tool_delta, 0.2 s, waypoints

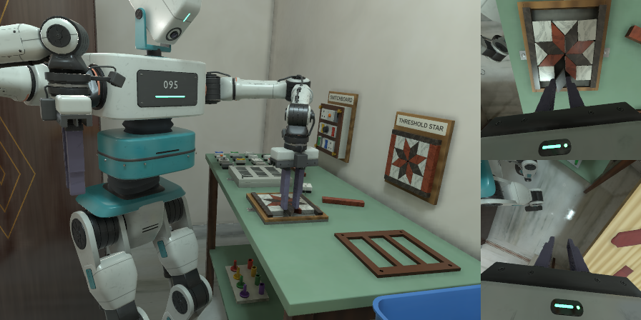R -296 212 580, 0 100 0, 57 0 -83, 33. L 164 348 888, 1 100 0, 94 -1 34, 26. Base. Camera 392, 1 25 97, 100 -6 0

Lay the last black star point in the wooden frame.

L516500502500500511474 B500500500
